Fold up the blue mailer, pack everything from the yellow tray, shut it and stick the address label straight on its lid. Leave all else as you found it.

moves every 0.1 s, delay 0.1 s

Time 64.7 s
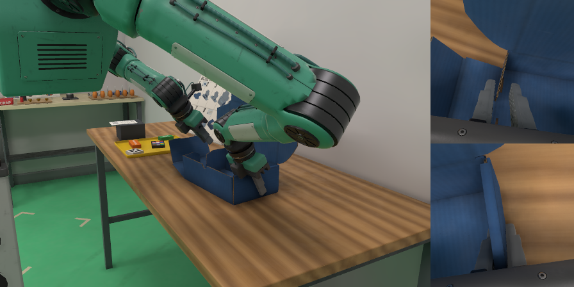C514 R533593489539588527557500418011e539521389 L495570538549580534557500418019e414507593

L492493502489500516500
L492493503490500515496
L490493507490500515500
L487492512490500515500
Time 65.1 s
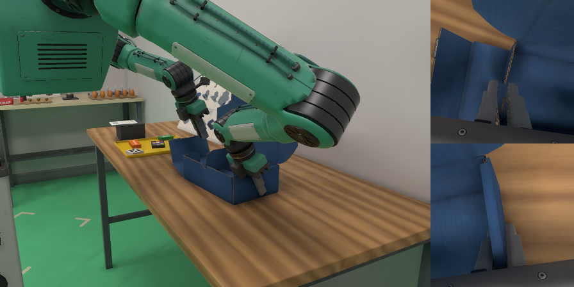C514 R533593489539588527557500418011e539521389 L492567539532592522557500418012e414502595

L482495523491500513500
L477497536493500510500e466482514
L474500544494500507500e459482513
L475502545496500505500e459485510
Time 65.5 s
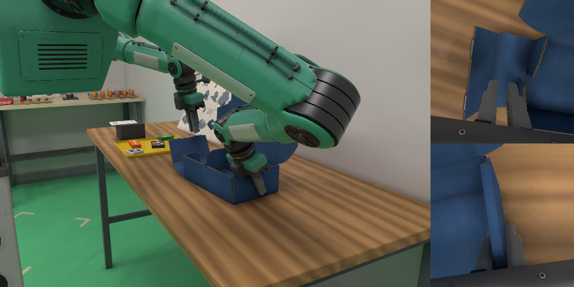C514 R533593489539588527557500418010e539521389 L482565553515598510556500417012e400494601

L479508540498499503500
L484516531499499502500
R501519501 L492530518
L498540506
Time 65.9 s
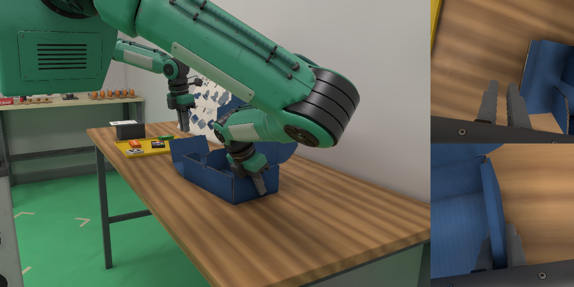C514 R533593489539588527557500418011e539521389 L475572567511599507557500418012e389493602

L500545500
L500541500e508516495
L500524500
hold
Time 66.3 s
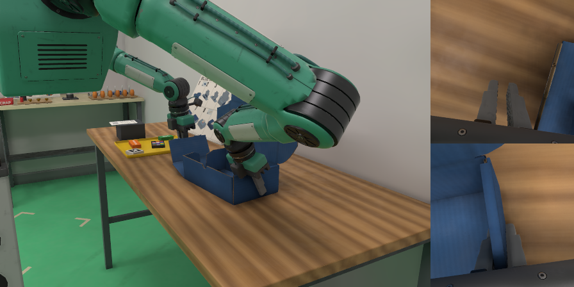C514 R533593489539588527557500418011e539521389 L475588567511599508557500418012e391499600

hold
L501500500
R501518501502500497503 L502501499500500500524
R501514501 L504503495
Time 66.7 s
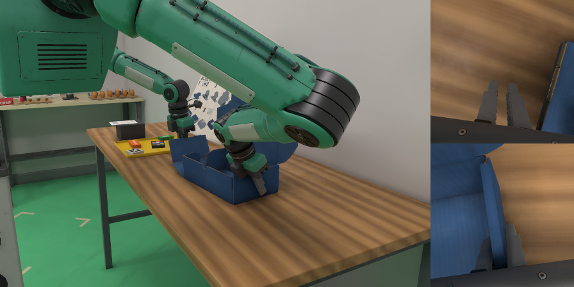C514 R533593489539588527557500418011e539521389 L475588566511599508557500418013e391499600

R501510501503500496495 L506505491500500500537
R502509501 L507506489
L507504489
R502510500502501496500 L508496488
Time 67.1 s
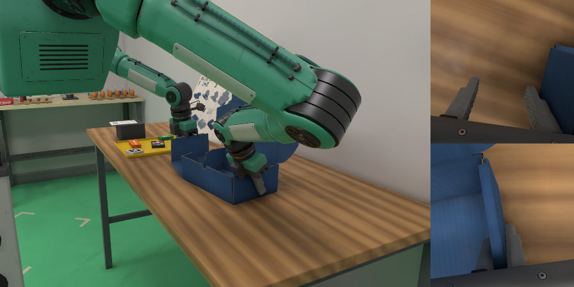C514 R533593489538588527558500418010e539521389 L478590563511599508557500418058e395502599

L510489486
R502510500502501496497 L513482485501500498500
L517476483502501495500
R501510502501501496500 L521473478504501490500
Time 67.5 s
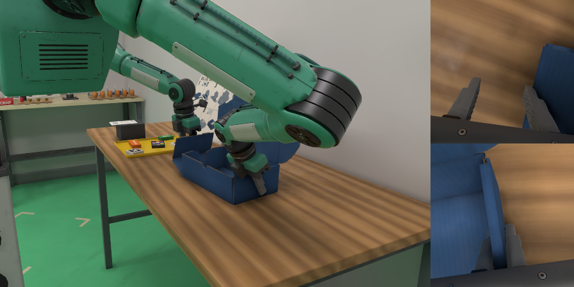C514 R534593489537588529558502418010e539521387 L481584560512599512558503419056e399501599

R500510503500501495504 L523473474506502486500e513499498
L525476469504502487500e518500497
L523482471502501492500
R501510501 L519489477
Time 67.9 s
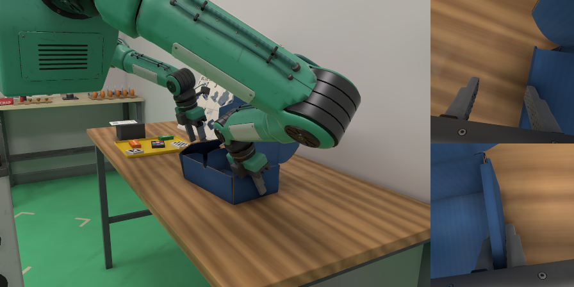C514 R533593489539588527557500418010e539521389 L490575550526595520558501418060e406501597

L518494477500500498500
L517500476
L515507478
L510518486500500499500e515511490
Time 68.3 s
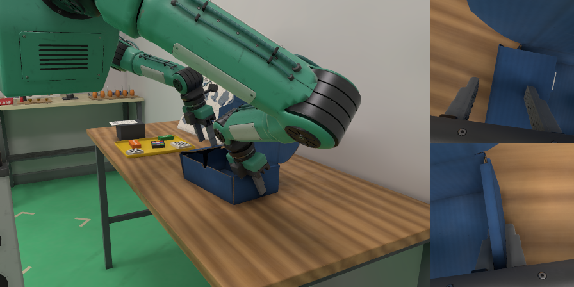C514 R533593489539588527557500418009e539521389 L497574541528594520558500418060e414504594

L504526495501500497500e505512493
L501530499505501493500
L499540501507500491477
R502502502500500500500 L502502502500500500500e500500500
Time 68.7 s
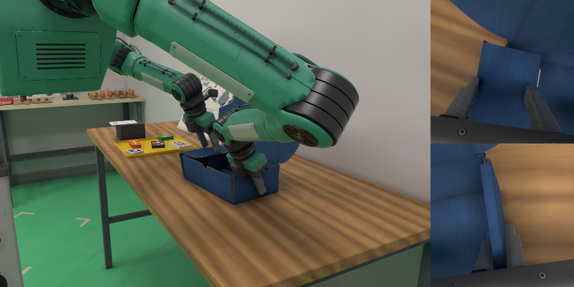C514 R533593489539588527557500418009e539521390 L499577537538588528558501418060e418509590

L502503503497500504500
R502502502500500500500 L503503503497500503514
hold
L498503499
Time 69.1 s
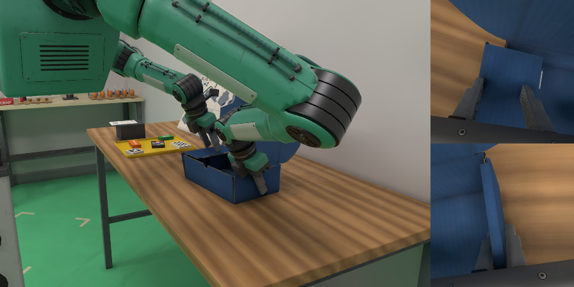C514 R534593490538589526557500418010e539521390 L501577538535590527558502418058e419509591

hold
hold
R499504499 L495503503494503497500
R499508499 L492504508489506493500e464493514
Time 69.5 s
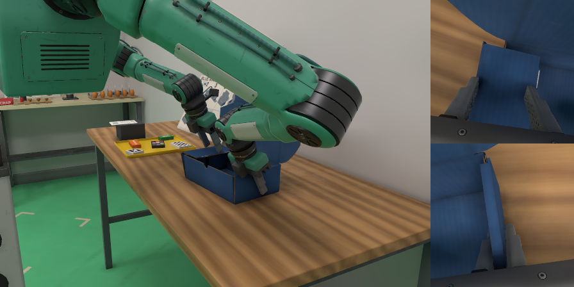C514 R534593490538589526557500418009e539521390 L500577538536590525557500418061e418509591

L493507509486508491500
R499509499 L496510506485509491500
L502510499490506494500
L507510492
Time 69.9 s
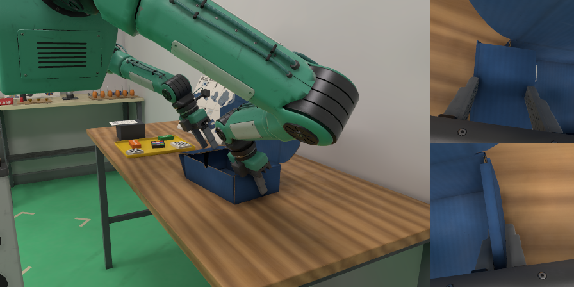C514 R534593490538589526557499418009e539521390 L498577541549587505547478415061e403506596

L512510486
L514511484
L512518487501499501500
L510526489505497502493
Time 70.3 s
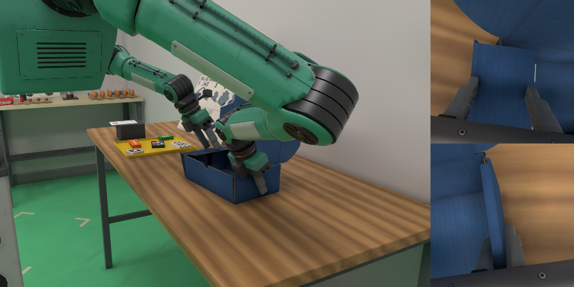C514 R534593490538589526557499418009e539521390 L500577537548588508548482414062e408508594

L506531494505496503500e520517487
R502501500500500500500 L502501501499500500500e499500500
L502501501496501499500
L503502499497500498507
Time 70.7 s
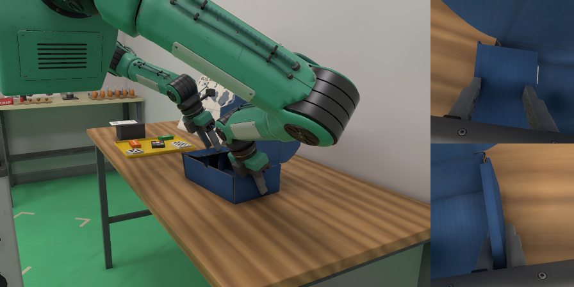C514 R535593490538589525557499418009e539521390 L502577537546588515550489414055e412509593

hold
hold
hold
hold
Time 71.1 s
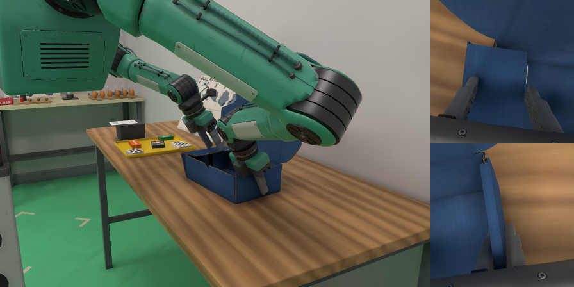C514 R535593490538589525557500418009e539521390 L502576537546587515550488414062e412509593

R499504499 L494491502498498505500
R499507499 L490480505497496511503
L488475510497496513500
L484478514497498513495
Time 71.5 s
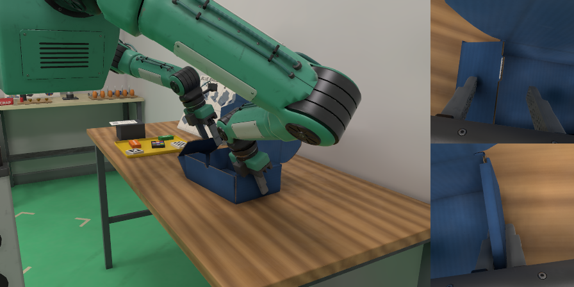C514 R535593490538589526557500418009e539521390 L499570539535593514555492417065e413504594

L482478517496498514500
L482480516496498513500e496479508
L489487510498499508500
hold
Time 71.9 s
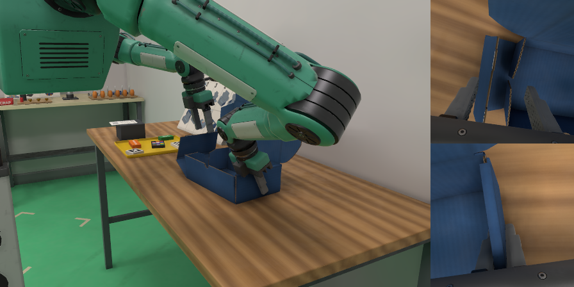C514 R535593490538589525557499418009e539521390 L492562545519598510557497418060e410496598

L499499500500500501500
hold
hold
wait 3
L500501501
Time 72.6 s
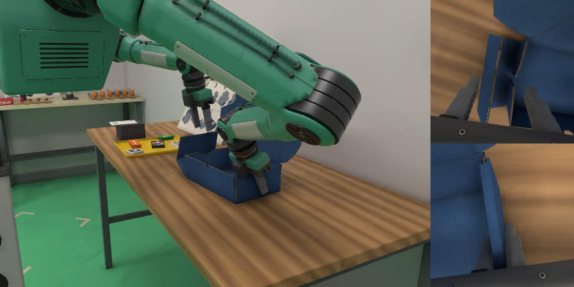C514 R535593490537589525557499418009e539521390 L492562545518598510557498418060e410496598

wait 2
R500507499
hold
L499500501499500500505
L494502508494501496500
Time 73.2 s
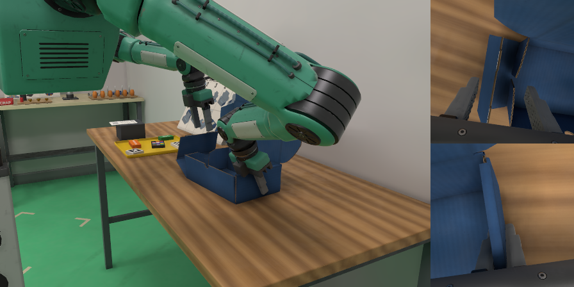C514 R535593490537589525557500418009e539521390 L492563545518598510557498418060e410496598

L489505516489503491500
L485507520485504489500
L485506520485504489500
L487508518485504489500
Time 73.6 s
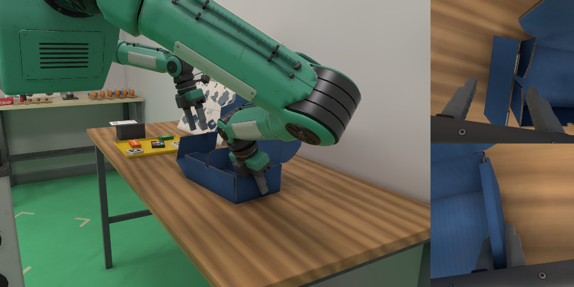C514 R535593490537589525557499418009e539521390 L488565552530595492552477418065e394496601

L490512514485505489500
L493518509486504489500
L497523504486504488500
L499527501486504488500
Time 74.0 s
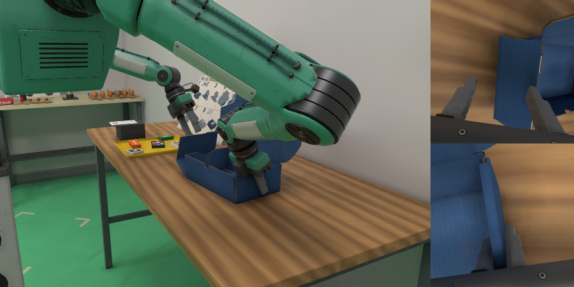C514 R535593490537589525557500418009e539521390 L484573558545583467539449424065e374497600

L502526497488504488500
R500507499 L510517487493502491500e507514496
L518507476498501494500
L523501470502501496500
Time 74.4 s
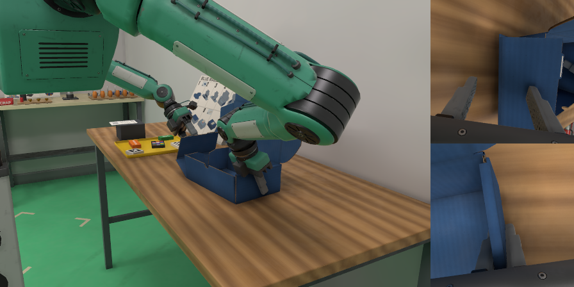C514 R535593490537589525557499418009e539521390 L487580555554572457529436429065e373502599

L523500468
L522500471502500498500
L520500473502500497500
L517500476502500497500
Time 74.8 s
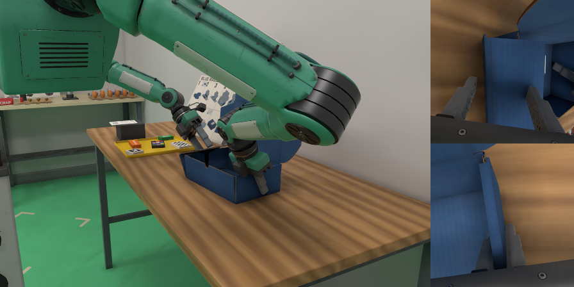C514 R535593490537589525557499418009e539521390 L496581542557571458526436427065e383507597

L515499480502500497500
L509500487
hold
L500500499500500500500
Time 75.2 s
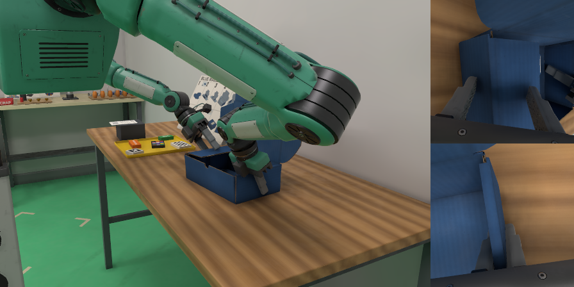C514 R535593490537589525557499418009e539521390 L502581535559570460524437426065e389512595

hold
hold
L500502498506498502500
L501504498512495505500
L502504497514494506500
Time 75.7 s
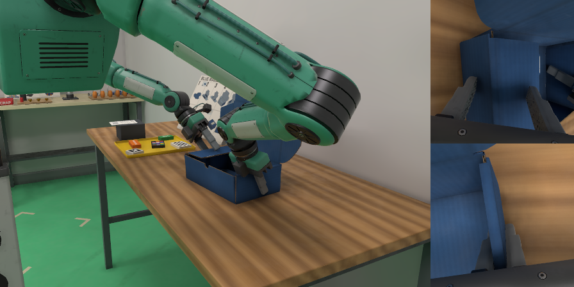C514 R535593490537589525557500418009e539521390 L502581535558572463526440424065e389513595

L502504498515494506503
L502505499515493506500
L502505500514493505493e521509492
L502505501514493505494
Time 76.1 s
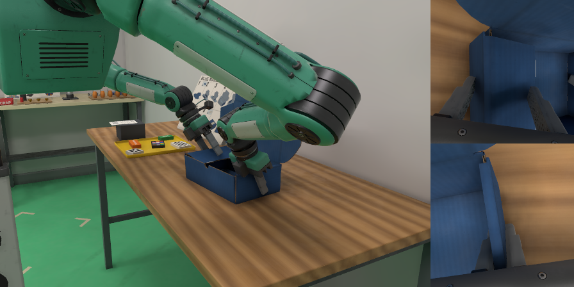C514 R535593490537589525557500418009e539521390 L502583535554583485538460416068e395519591

L501506502514493506490
L499506505514493506500
L497507509514493507497
L495509511514493507500
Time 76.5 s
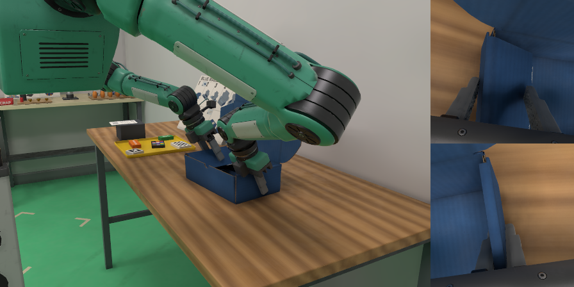C514 R535593490537589525557500418009e539521390 L503585536547588508549481415058e404522588

L494510510513493506479
L495511506508495503500
L497512503504498500479
L498515501502500499500e501504497
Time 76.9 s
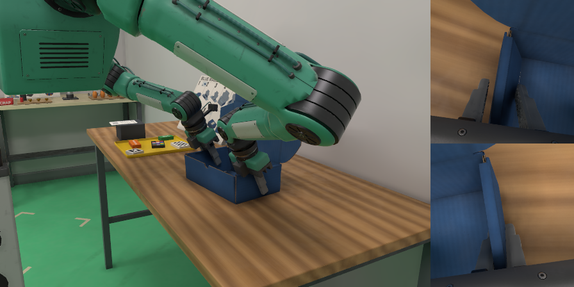C514 R535593490537589525557500418009e539521390 L501589539539588527558500418035e409525584

L497518503502500499500
L497520503
L497520503501499502490
hold
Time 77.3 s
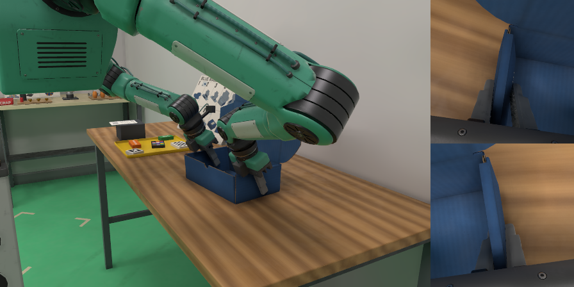C514 R535593490537589525557500418009e539521391 L501590539543586528557498418021e409526584

L497521503
L497526503
L497531503
L497532503
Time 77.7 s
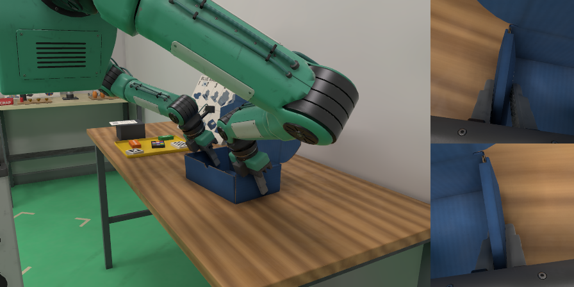C514 R535593490537589525557500418010e539521391 L501591539544585529558498418020e408526583

hold
hold
hold
L497515502
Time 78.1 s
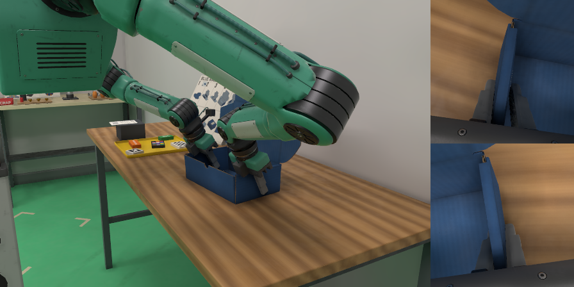C514 R535593490537589525557500418009e539521391 L501593539543586529558498418019e409527583

L497509502
L498503502501500503490
L498498502
L498497501501500503500
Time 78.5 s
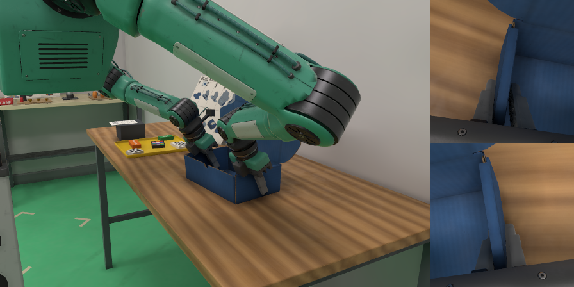C514 R535593490537589525557500418009e539521390 L501593540542586528558498418015e408527583

L500497500
L500498499
L500499499
L500504499
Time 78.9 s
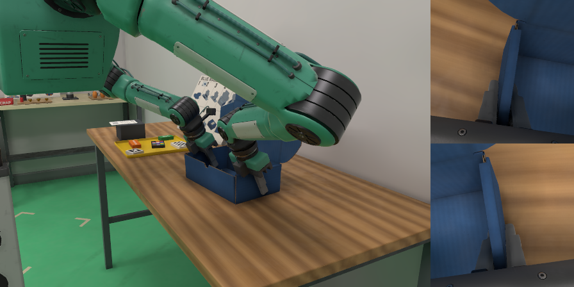C514 R535593490537589526557500418009e539521390 L501592540541587529557500418011e408526584

L500508499e503501498
L500507499500500500505
L500507499501500501494
L500505499501499501484
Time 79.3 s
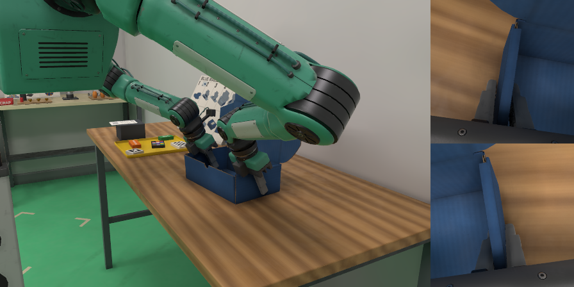C514 R535593490537589525557500418009e539521390 L501593540541587528557500418011e409526583

hold
hold
L501506499
L501512499
L501518499
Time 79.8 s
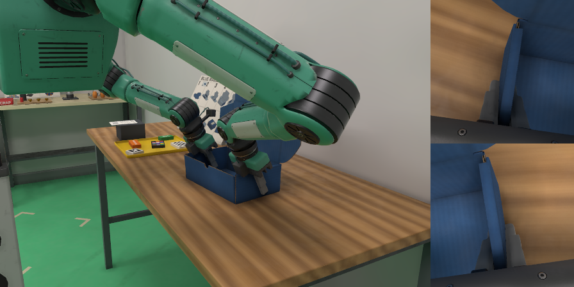C514 R535593490537589525557500418009e539520390 L500593540541587528557500418009e409526583

L501519499
hold
L501518499
hold
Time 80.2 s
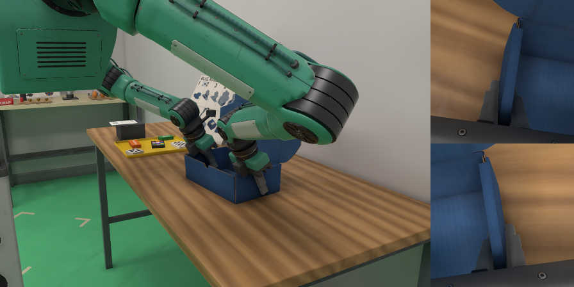C514 R535593490537589525557500418009e539520391 L500594540540587528557500418009e409526583

hold
hold
hold
L501520499
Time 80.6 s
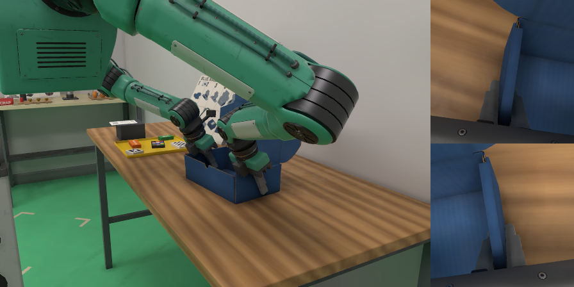C514 R535593490537589525557500418009e539521391 L500594540540587528557500418009e409527583

L501523499
L501524499
hold
L501524499
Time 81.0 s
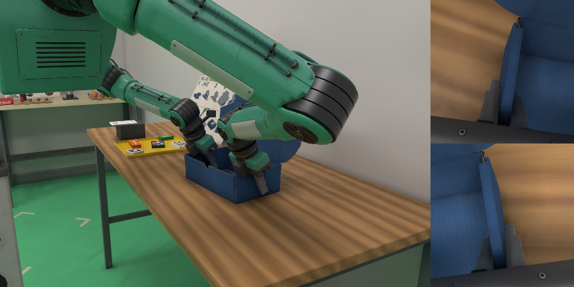C514 R535593490537589525557500418009e539521391 L500594540540587528557500418009e409527583

hold
hold
R501503499 L501515499
R501500499501500499521 L501508499
L501507499
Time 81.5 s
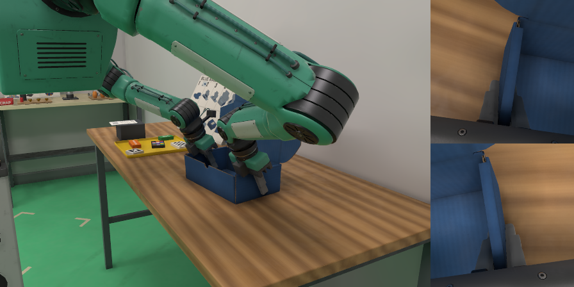C514 R535593490537590525557500418009e539521390 L500594540540587528557500418009e409527583

hold
hold
R500497498499499499500
R499478497497495500500
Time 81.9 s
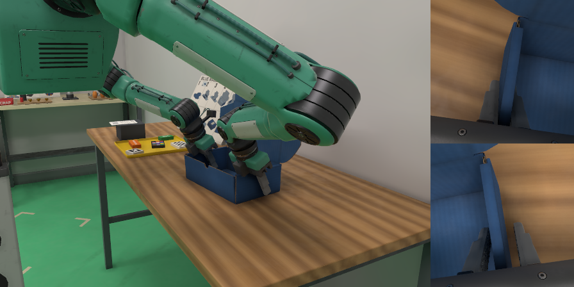C514 R535592490537589525557499418030e539520390 L500594540540587528557500418009e408527583

R498457497495491501500e514474499
R497448498493488502500e517467502
R497448500492486503503e516467505
R498455503492484503500 Le504501498
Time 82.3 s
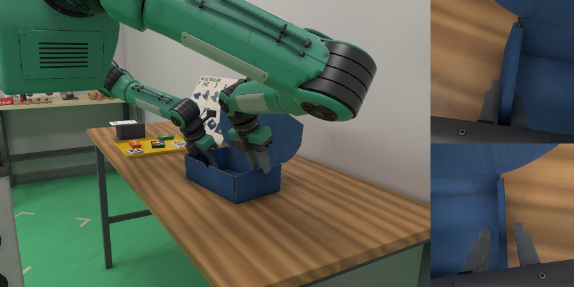C514 R533575489532592523569494427030e544511390 L500594540540587528557500418009e408527583

R499461507493482502500
R499466509494482502500
R498468509494483502505
R498468509494483502500
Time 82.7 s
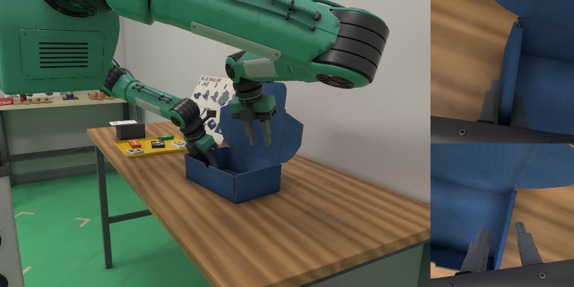C514 R532557492522595521587490451038e549497394 L500594540540587528557500418009e409526584

R499468510493482502500
R499468510494482502500
R498468509494482502505
R498468509494482502500
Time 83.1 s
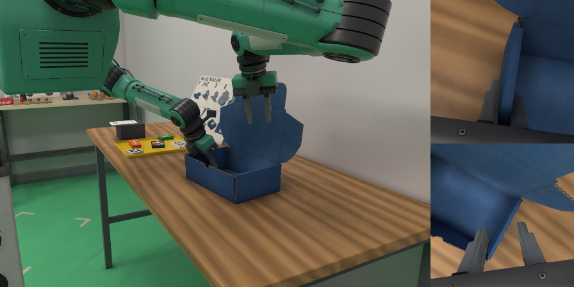C514 R531543497515598516597489477043e552488400 L500594540540587528557500418009e409526584

R498468509494482502500e504476516
R498468509494483502500e503477516
R498468509494483502505
R498469509494482502500
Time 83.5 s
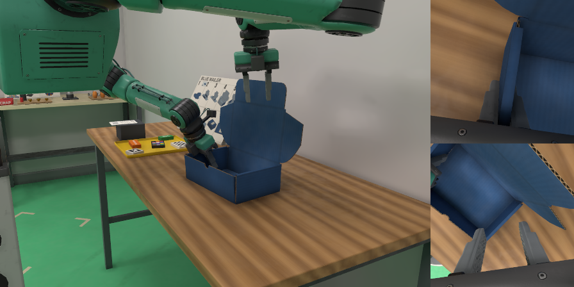C514 R530530500509599511600491501048e553481405 L500594540540587528557500418009e409526584

R500470510494482502500
R504474512494482502500
R508481516494482503500
R514489519495483505500
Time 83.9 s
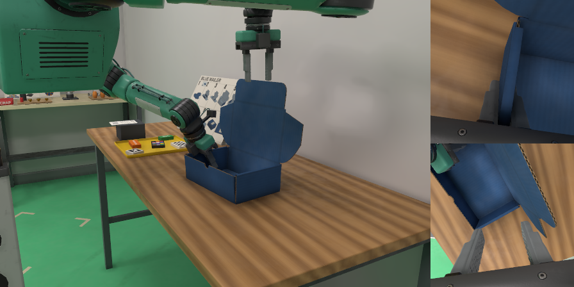C514 R531518505504600504595495529048e553474413 L500594540540587528557500418009e409526583

R519495522496483506505
R522499525496483506500
R521501524497484505497
R513501514499490503500
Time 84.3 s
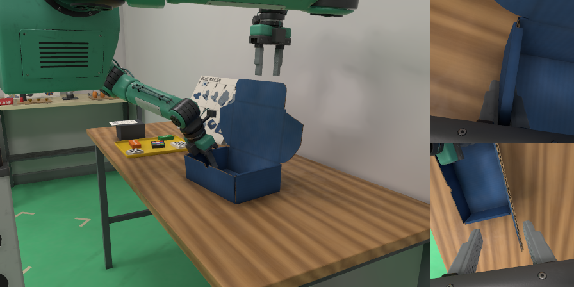C514 R539516516494600497585507553053e551472424 L500594540540587528557500418009e409526583

R504500503
hold
R500500499500500499500
hold
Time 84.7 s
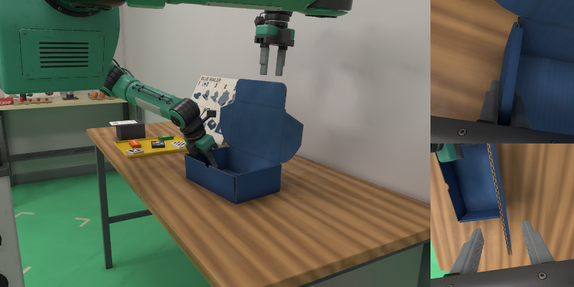C514 R542516518493600496581508558050e550472429 L500594540540587528557500418009e409526583

hold
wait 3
R500500498
hold
hold
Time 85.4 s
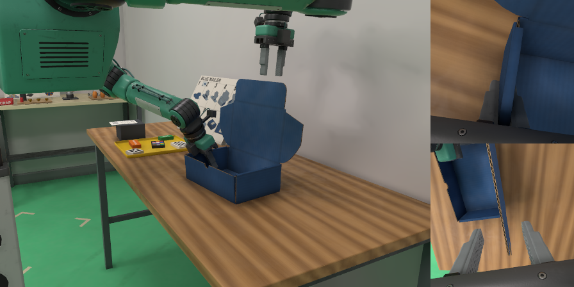C514 R542516518493600495581508558050e550472429 L500594540540587528557500418009e409526583

hold
R500511499500500500487
R500521499500500500474e500507499
R500525499e499511501
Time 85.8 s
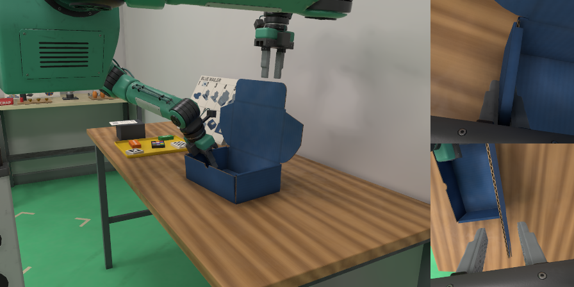C514 R541519518493600495581508558029e550473429 L500594540540587528557500418009e409526583

R500523500e499511500
R499514500e499507501
hold
R500499499
